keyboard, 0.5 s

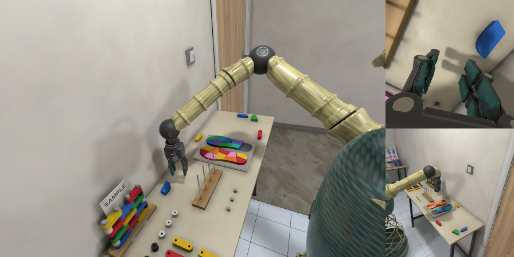R -146 655 686, 2 100 0, -99 2 15, 47. Base. Camera 730, -7 53 84, 99 12 0

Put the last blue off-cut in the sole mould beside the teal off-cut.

> a55 f4 s37 e11
